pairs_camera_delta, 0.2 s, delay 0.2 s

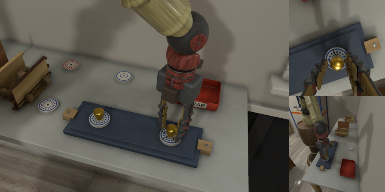R 73 82 684, -4 74 67, 82 40 -40, 42. Camera 585, 3 -74 -68

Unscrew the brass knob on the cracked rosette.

position x=+0 y=+0 z=+0 rotation rx=-0.6 ry=+13.4 rz=+12.2 grip=-42
